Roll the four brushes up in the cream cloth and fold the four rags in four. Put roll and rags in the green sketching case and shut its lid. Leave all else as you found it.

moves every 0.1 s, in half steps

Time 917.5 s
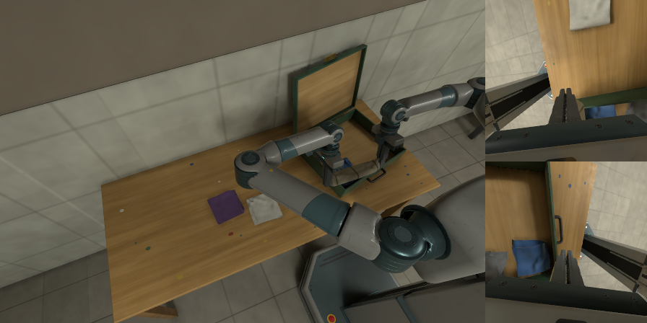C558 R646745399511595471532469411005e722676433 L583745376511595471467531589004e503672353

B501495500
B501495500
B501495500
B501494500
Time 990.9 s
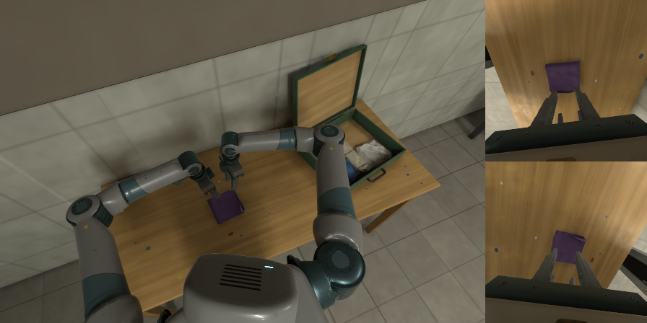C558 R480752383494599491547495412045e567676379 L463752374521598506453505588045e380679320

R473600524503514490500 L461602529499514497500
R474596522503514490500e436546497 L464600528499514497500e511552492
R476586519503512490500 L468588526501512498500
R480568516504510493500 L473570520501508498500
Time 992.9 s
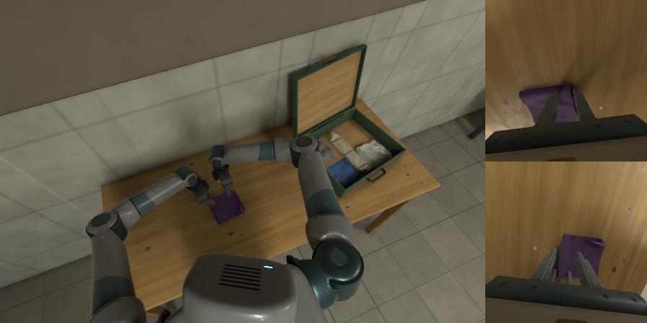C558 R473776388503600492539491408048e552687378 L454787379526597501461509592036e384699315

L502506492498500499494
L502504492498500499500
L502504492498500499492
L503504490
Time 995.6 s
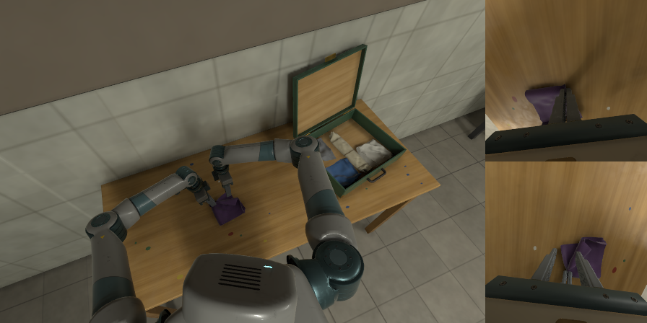C558 R473777388503600492539491408048e552688378 L456786375528596497462514592004e383698315

R501510498 L501470494512498502500
R501510498 L503468495512500502500
R501510498 L503472495511500501500
R500508496 L503478495509500500500
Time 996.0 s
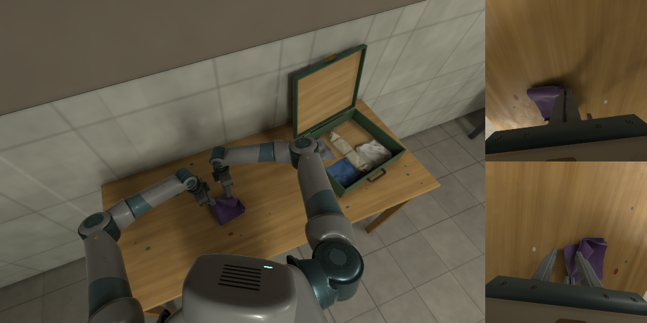C558 R473779388503600492539491408048e551689378 L456781374527596504462507592004e379696313

hold
hold
hold
L499496497
hold
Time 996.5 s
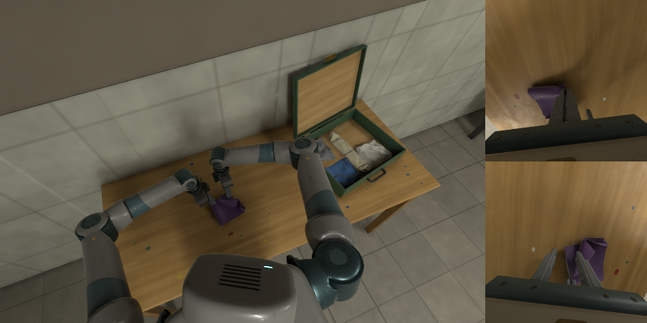C558 R473780387503600492539491408048e551689378 L457780374527596506462505592004e378695313

hold
R501488489506502506492
R501478482513504509500
R502466471521506516492 L501498498
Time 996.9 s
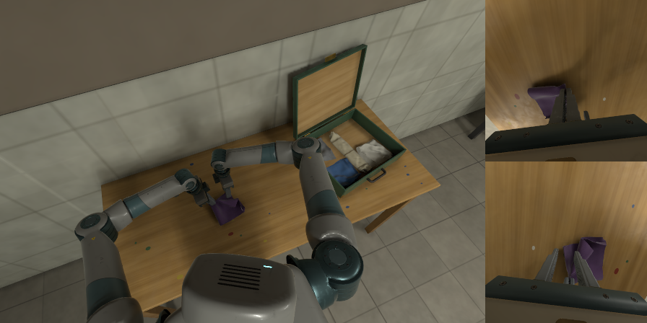C558 R473778386500600496538496408032e554689378 L456780374527596506461505592004e378695313

R502458462526506519500
R507460454528506520492
R508468448530506521500
R512486440529504518492e544512490
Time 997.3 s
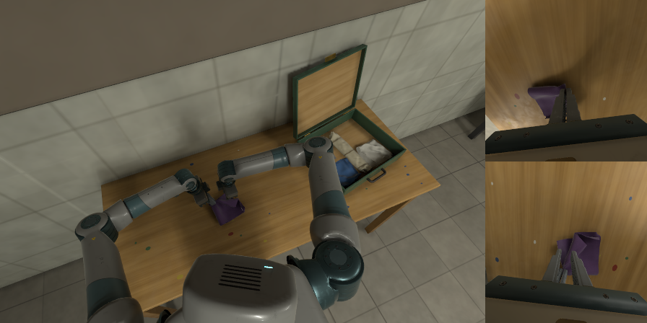C558 R474772379489599513534516407016e563688377 L457780374527596506461505592004e378695313

R515500435530502516500e536524488
R518508430528500515493
R520512431528500515500
R515516440525500513497
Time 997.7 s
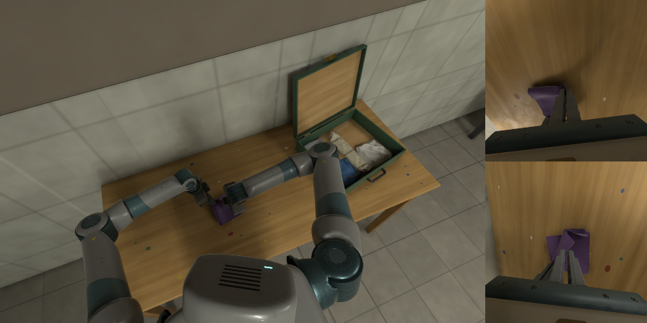C558 R477774368480594529532534411000e569693375 L457780374527596506461505592004e378695313

R511522451519502511500
R507530470512502507500
R505538482507500504500
R502542492
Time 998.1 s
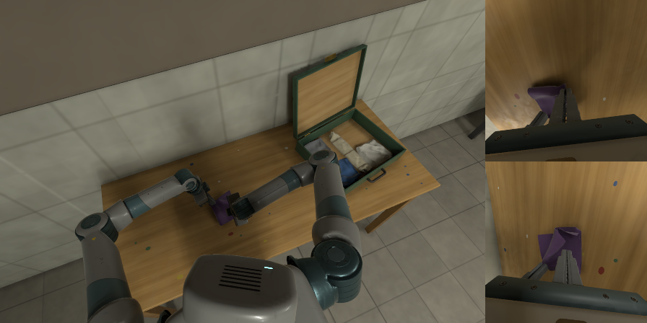C558 R478779363476591535530541414001e571701371 L457780374527596506461505592004e378695313

R500542496
R499536502502500501500
R496528511
R490514522
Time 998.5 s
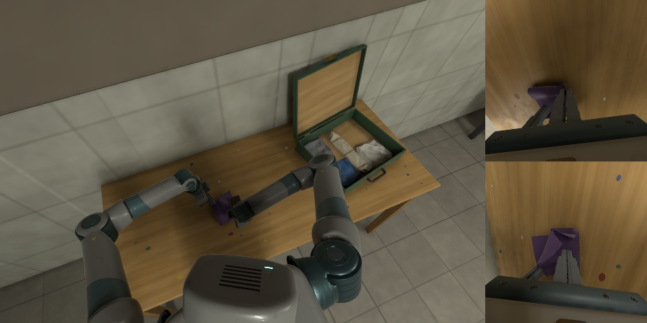C558 R478785364476590536529542414001e571704370 L457780374527596506461505592004e378695313

R488506530
R486500533e491484509
R487498536
R487498536
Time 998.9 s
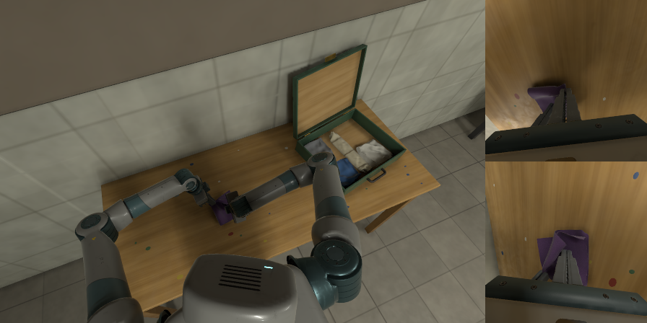C558 R476786370476590536529542414001e570703371 L457780374527596506461505592004e378695313

R487498536
R487496536498500499500
R487496536496500498500
R488494534493500496500
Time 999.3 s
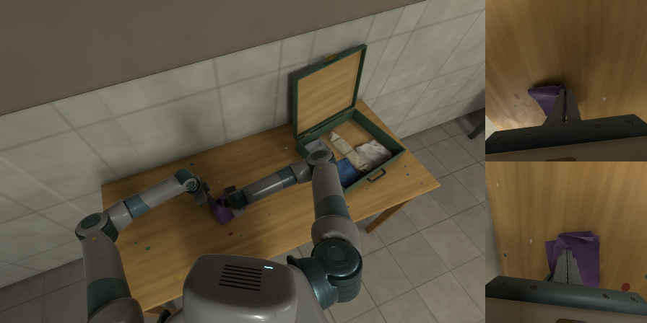C558 R474786376477591535530541414001e569701372 L457780374527596506461505592004e378695313

R489492533489500496500
R491490534487498495500
R492490532484498496500
R491488534485500494500
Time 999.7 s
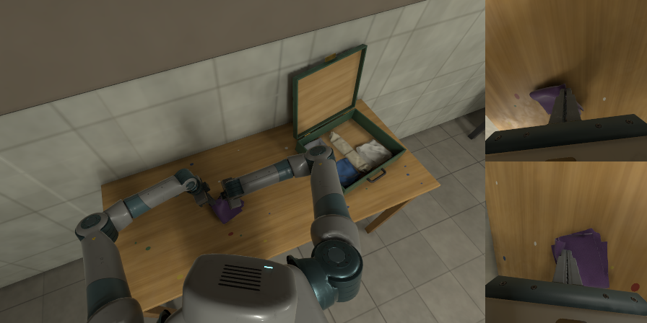C558 R472784382479594527532533411001e567696374 L457780374527596506461505592004e378695313

R492490532485500494500
R493486530483500493500
R494484528482498492507
R495480525479498488500
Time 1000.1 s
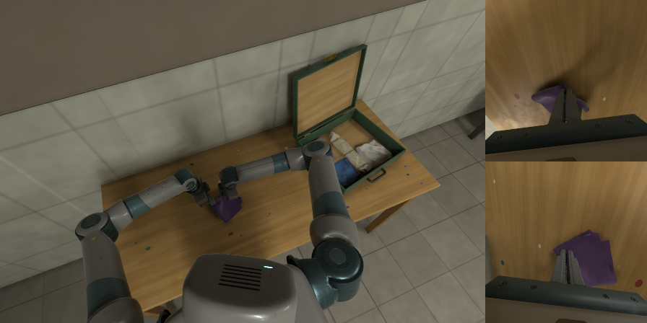C558 R471783387483597518533523408005e564692376 L457780374527596506461505592004e378695313

R497474521475498487526
R503466511472498480500e455460516
R507456499470496479517e450460516
R508456490471494477500e449464513
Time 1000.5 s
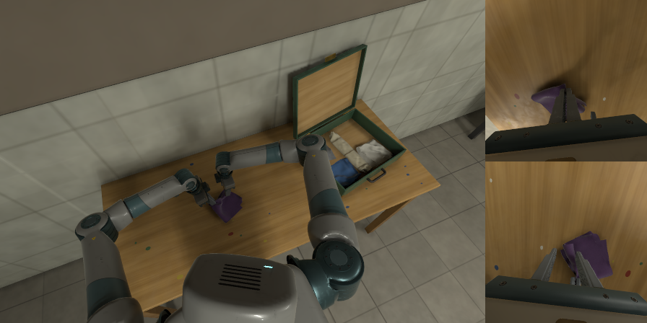C558 R471777390494600502536504407049e558686378 L457780374527596506461505592004e378695313

R507460488476494482500
R505472491484496487500
hold
hold
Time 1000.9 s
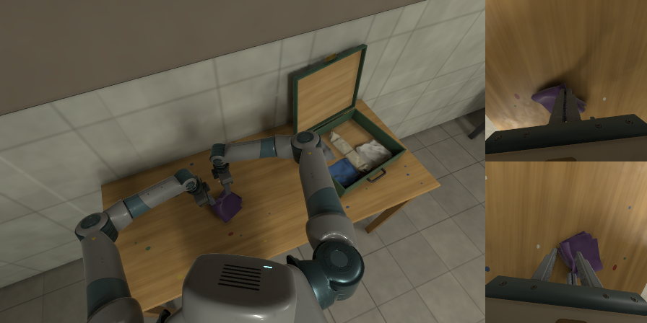C558 R472773388501600493538493408049e553683379 L457780374527596506461505592004e378695313

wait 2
R501498498500500500500
hold
R506500497500496500492
R517502493504488502500
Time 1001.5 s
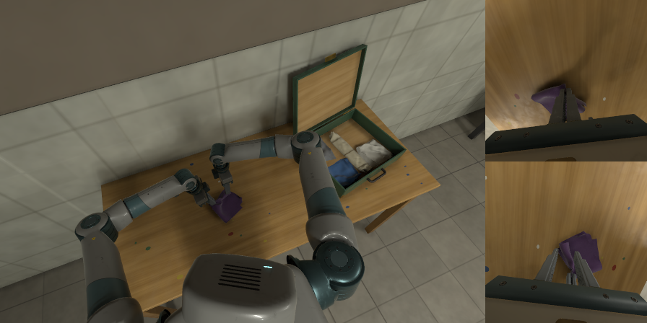C558 R472773388501600493539493408041e553682379 L457780374527596506461505592004e378695313

R532506488505478503492
R545510484507468504500
R551514482509464505492
R551520482510464503500
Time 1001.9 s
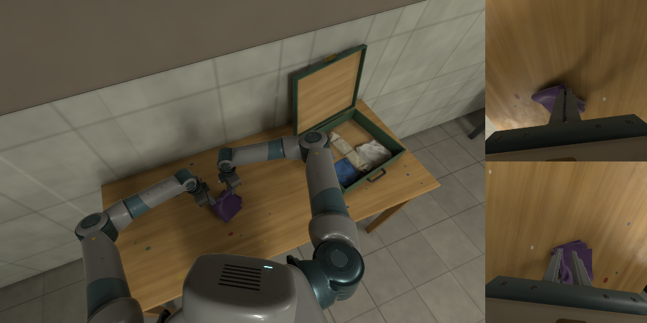C558 R480775386499600497555498416024e560683379 L457780374527596506461505592004e378695313

R540526485508472502492
R525534488504480500500
R514538492501488498493
R506540494
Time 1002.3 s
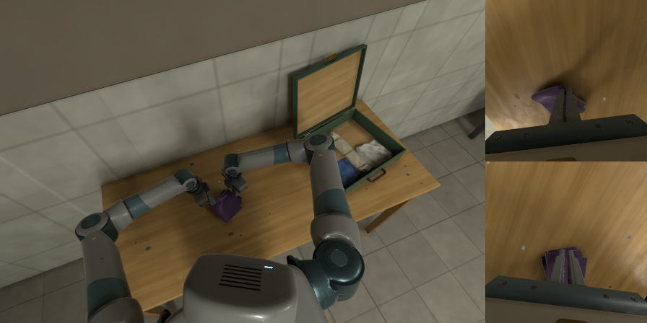C558 R484781385499600500564500423009e564685378 L457780374527596506461505592004e378695313

R502534496501496498497
R502528496
R502522496
R502518496
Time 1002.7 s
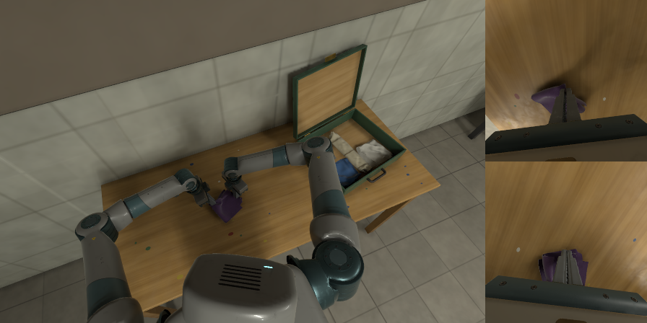C558 R484786385500600500565500424001e563688377 L457780374527596506461505592004e378695313

R502516496500502500500
R502512492500506500500e494506499
R505508487500512500500e498502499
R508502482500516500500
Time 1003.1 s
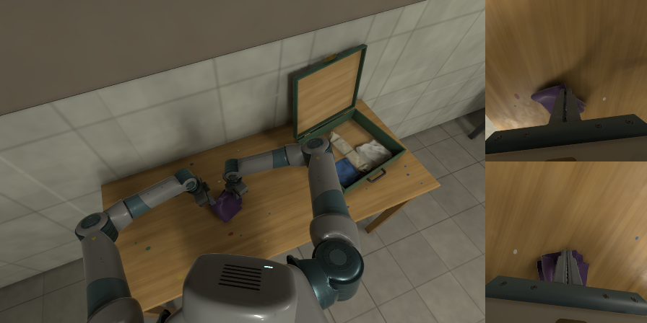C558 R485788384500600500562500421001e563689377 L457780374527596506461505592004e378695313

R510500478500518500500
R511500476500518500500
R509500475500520500500
R507500474500520500500
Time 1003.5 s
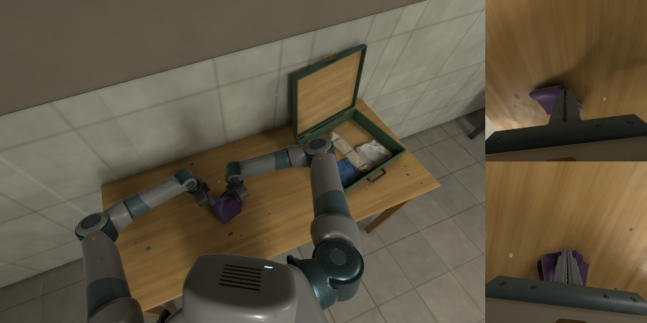C558 R486788380500600500553500415001e565689377 L457780374527596506461505592004e378695313

R506498476500518500500
R505490482501514498500
R502484488
R501476494
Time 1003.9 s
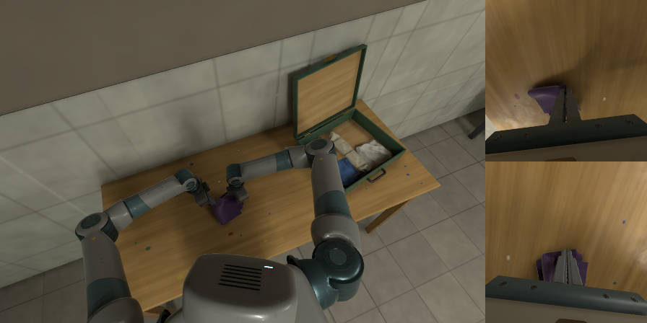C558 R487787378500600501546500411001e566690376 L457780374527596506461505592004e378695313

R496470498498500499510
R491464504497496501500
R483460511497492501524
R474458518497488501500
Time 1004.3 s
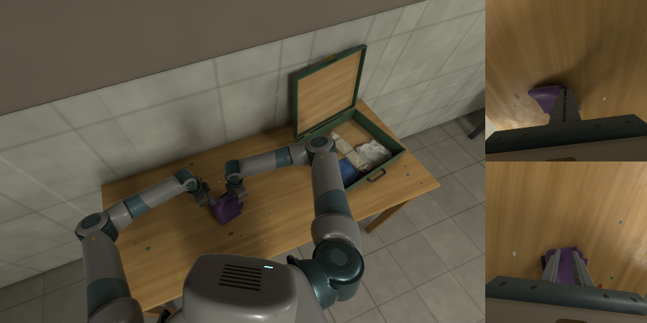C558 R485781379500600499549499413030e566687377 L457780374527596506461505592004e378695313

R468456521497486501520
R465454522496486500500
R466456520496486500511
R472462519497488501500
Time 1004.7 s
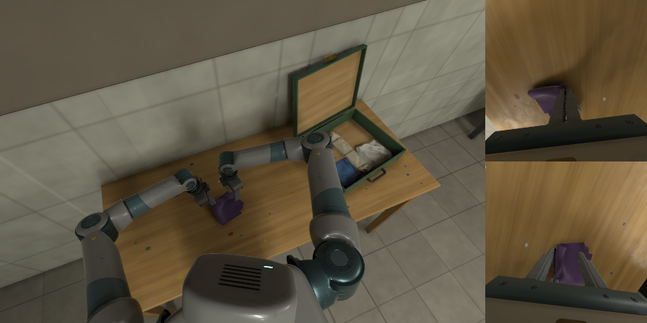C558 R480774383500600497555497417061e562683379 L457780374527596506461505592004e378695313

R480472512497492501500
hold
R495492502
hold
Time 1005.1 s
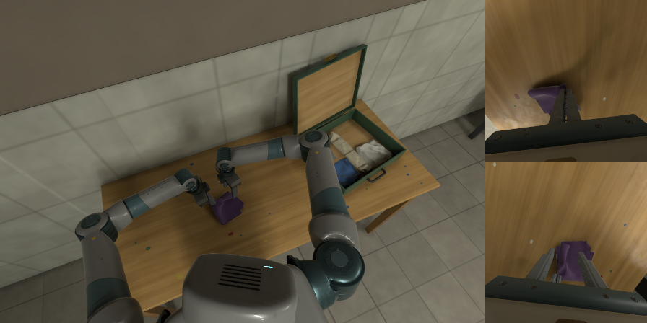C558 R478772384500600496558497418061e559681379 L457780374527596506461505592004e378695313

hold
hold
R492504498501502498497
R483512498499506497500
R471522498497512496495
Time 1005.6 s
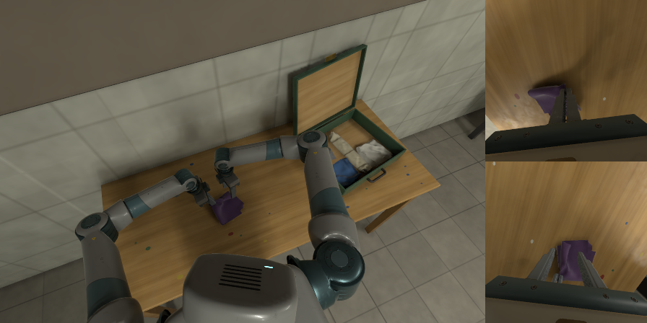C558 R476773384501600496556496417052e558682379 L457780374527596506461505592004e378695313

R467530498497514494500
R471540498e452524496
R483548498499506497500e464526494
R494550499
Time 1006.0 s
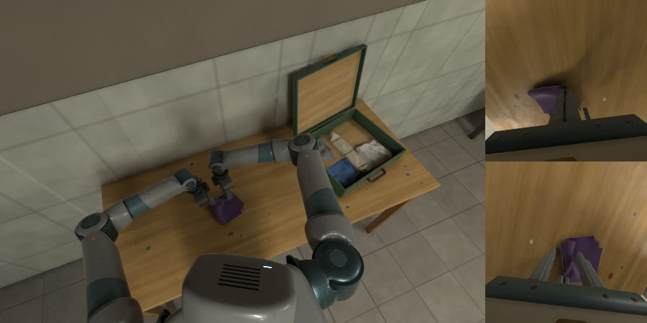C558 R472780384503600494551493414053e551686379 L456780374527596506461505592004e378695313

R499546497500502500500
R501538498
R501532498500500500495
R501522498
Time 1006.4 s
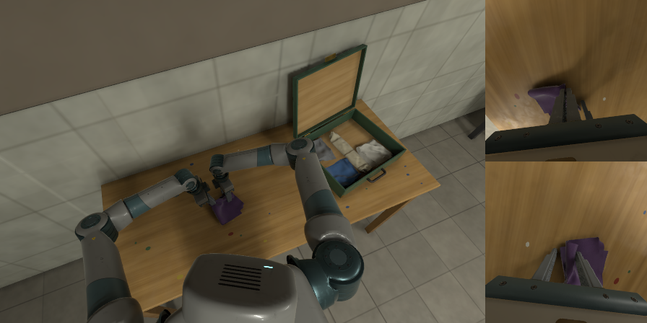C558 R472787385503600493551493414048e549690378 L457780374527596506461505592004e378695313

R501516494500500500492
R504508489
R507502488498500499493
R507500488
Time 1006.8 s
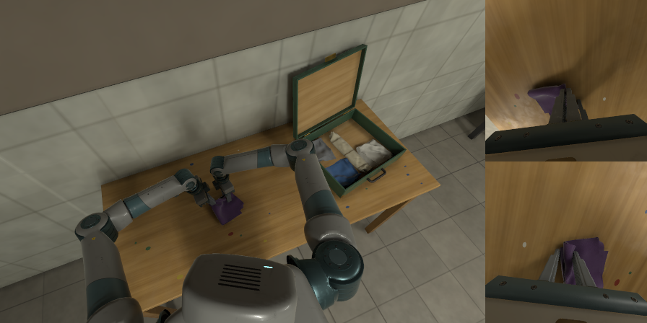C558 R472788383503600493551492414032e549691377 L457780374527596506461505592004e378695313

R507500488496500498492
R507500488496500498500
R507500488496500498492
R507500488495500497500
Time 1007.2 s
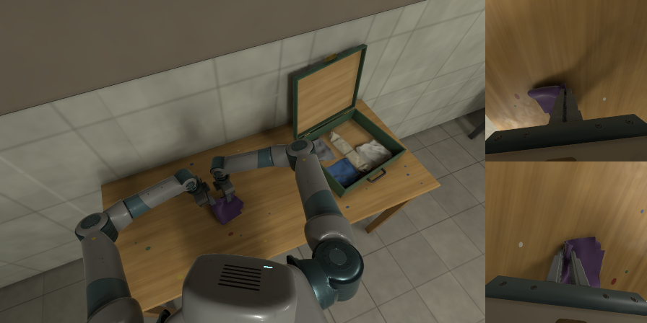C558 R473788382504599491551490414017e549691377 L457780374527596506461505592004e378695313

R507500488495500497493
R506500489495500497500
R506502489496500498495
R505500491496500498500
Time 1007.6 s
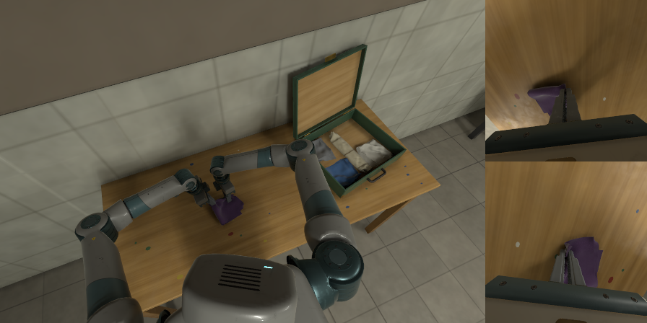C558 R474788380506599488550487415008e549691377 L457780374527596506461505592004e378695313

R505504491
R505502491496500498500
R504502493498500499497
hold
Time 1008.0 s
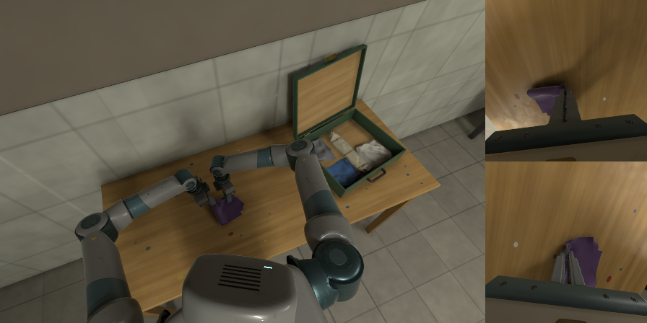C558 R474787380506599487550486415007e549691377 L457780374527596506461505592004e378695313

R503502495
hold
R502500496499500497497
hold
hold
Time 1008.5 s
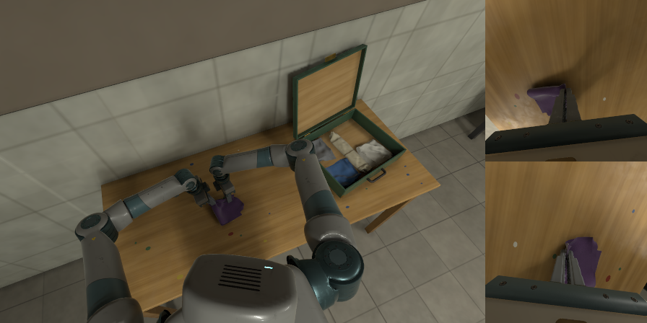C558 R474787380507599487550485415006e549691377 L457780374527596506461505592004e378695313

R502502496500500500500
hold
hold
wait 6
R502498496502500501500
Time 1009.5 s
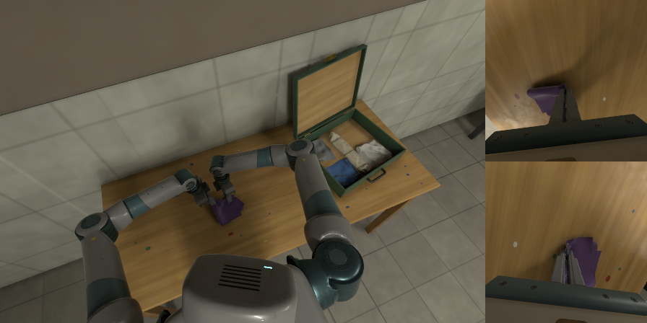C558 R475787380507599487550485415006e549691377 L457780374527596506461505592004e378695313

R502492496503500504500 L501496498
R502482496503500506500 L501494498
R501476498505502507500 L499492497501500503500
R501468498507504508500 L500490496500500504500
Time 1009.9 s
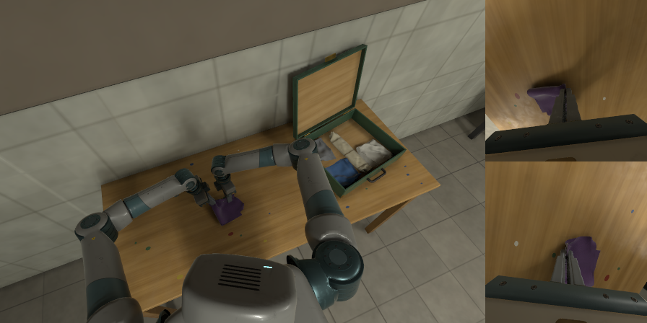C558 R475785379504599489550488415005e552690377 L457779374527596506461505592004e378695313

R500466496506510510500 L500488496500502504500
R502462496506516510500e532480504 L501484494501506507500
R502462496506520510500 L499480493502510508500
R504462497508524511500 L498478492503512511500
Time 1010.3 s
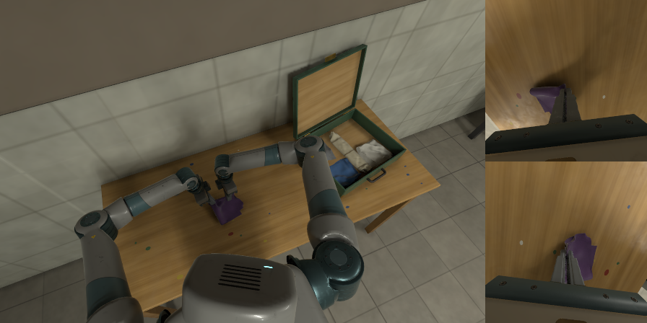C558 R475780379498600492544494411005e557687378 L457777374524597506464503593004e379693314

R505462496505526512500 L497478494503510511500
R505466496506524510500 L497480494501510510500
R504472497504518509500 L498484495501508507500
hold
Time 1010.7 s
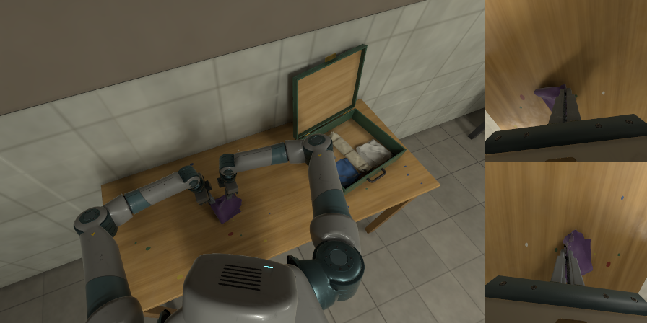C558 R475774379491600496532499405005e563685378 L457773373520598506469500595004e379690316

R503490499501506503500 L496496495
L495498497501500503500
hold
hold
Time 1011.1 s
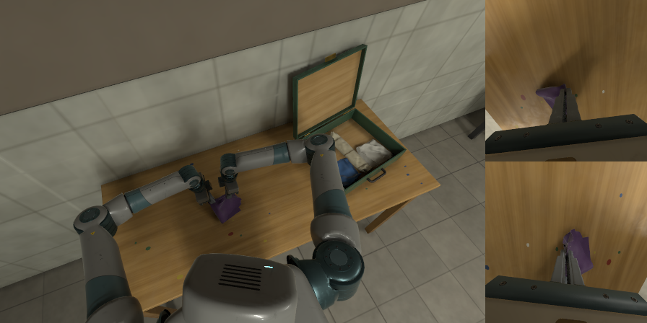C558 R475773379490599497530500405005e564685378 L457773373519598506470500595004e380689316

hold
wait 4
R505482496 L499486490499498502500
R508466490500498500500 L503470486
R511444483499496502500 L507448479498496504500
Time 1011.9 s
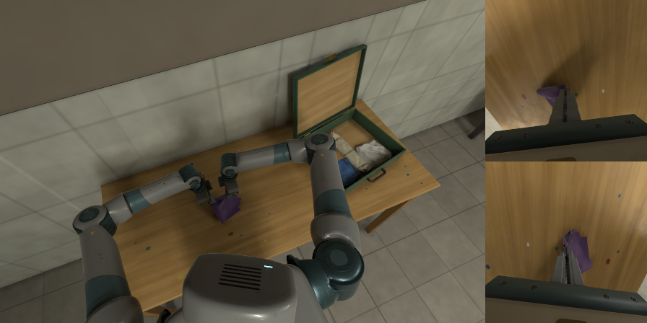C558 R475771378490599497530500405005e565684378 L457771372519598506470500595004e379688316

R514432478500494504500 L510436474498494504500
R515422476499494506500 L514426471498494504500e494454511
R516420475497494505500 L515422469498494504500
R521416478498494504500e533454502 L520418472498494504500
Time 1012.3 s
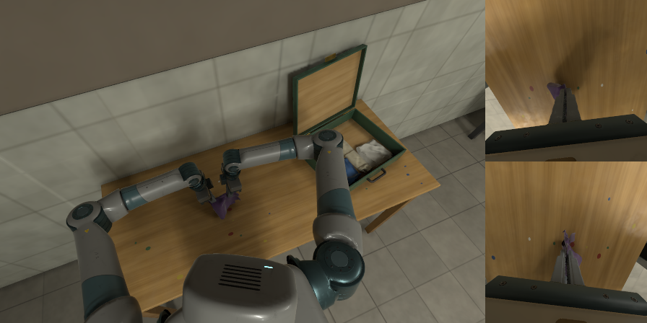C558 R478760375487599496533501406005e570679378 L460760368517598507467499594004e378681317

R527412480498494504500e534450500 L525416475498494504500
R533406486499494502500e537442500 L534412480499494502500
R539402487e539448496 L539408483499494502500
R544400490498494499500e540444494 L541404484
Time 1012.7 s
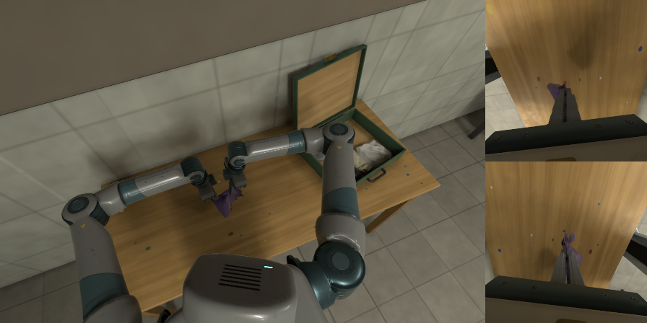C558 R482746372485599495536501407005e577670378 L465745365516598507463499593004e379673320

R544402490 L540406485499496502500
R539414492498494499500 L537416486497496501500
R532428492 L530430487497496501500
R521452495 L519456490
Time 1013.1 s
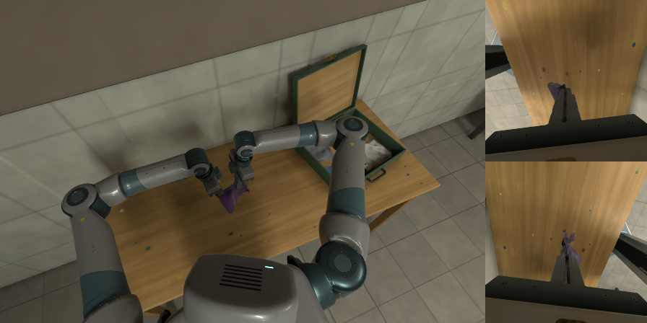C558 R489732371485599494539500408005e583662377 L472731364516598507461500592004e383665324

L508476493500498500500
R504488497
hold
hold
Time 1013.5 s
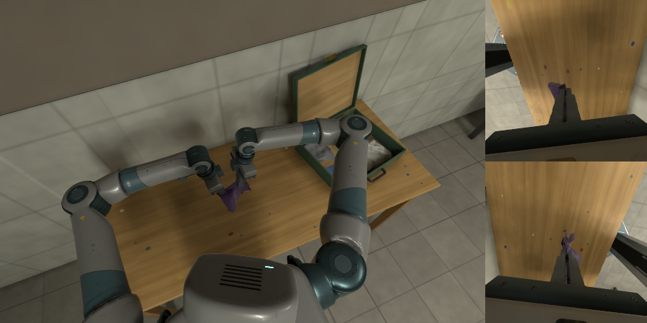C558 R490729371486599493539499408005e585661377 L473728363516598507461500592004e384663324

hold
B500499500
B500496500
B500491500
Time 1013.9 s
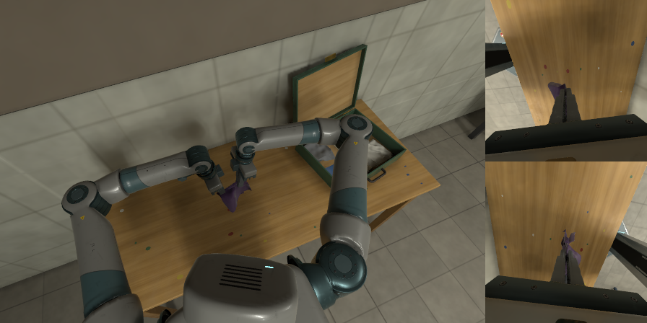C558 R490729371486599493539499408005e585661377 L473728364516598507461500592004e385663325

B500485500
B500479500
B500474501
B499469501
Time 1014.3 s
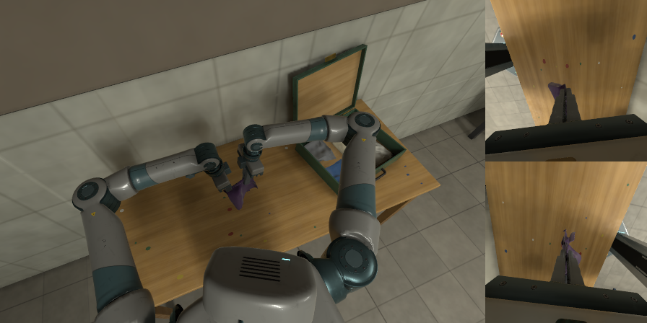C558 R498729374486599493539499408005e593661380 L481728367517598507461500592004e393663328

B499464500
B500459500
B500455501
B499451501
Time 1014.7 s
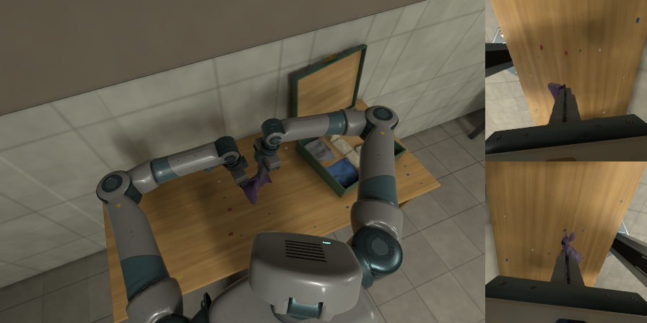C558 R514729380486599494539500408005e609661386 L497728373516598507460500592004e409663333

B499447500
B500443500
B500440501
B499437501
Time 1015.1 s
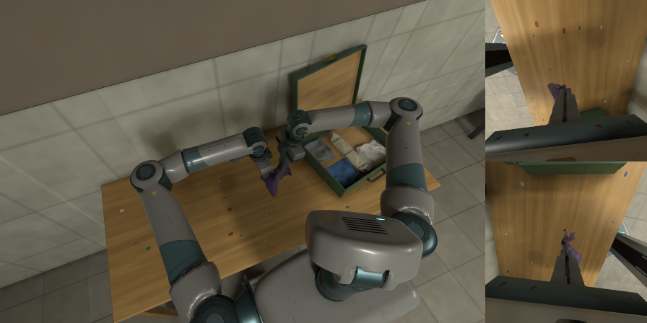C558 R537729389486599493539500408005e632661395 L520728381516598507460500592004e432663342

B499434501
B499432501
B499431501
B499430500
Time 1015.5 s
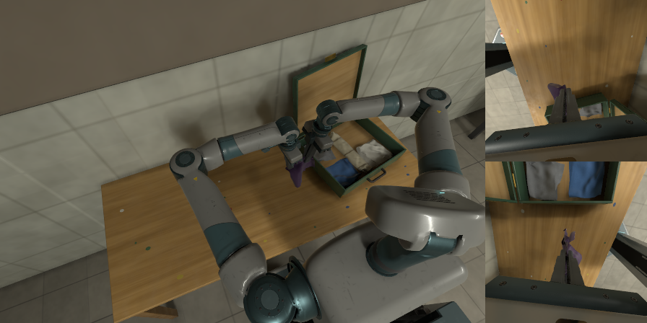C558 R564729399486599493540500408005e659661405 L547728392516598507460500592004e459663352

B499429500
B500429501
B500429501
B499429501
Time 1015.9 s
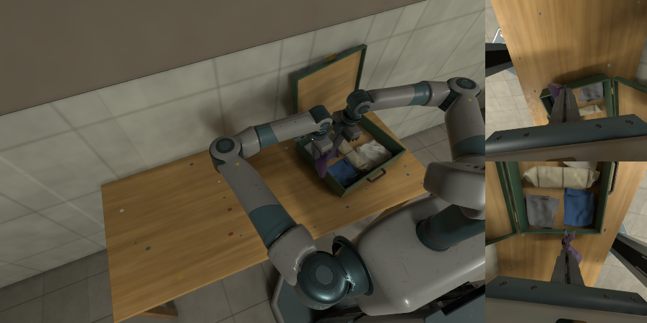C558 R593729410486599493540500408005e688661417 L576728403516598507460500592004e488663363

B499430501
B499432501
B499434500
B499436500
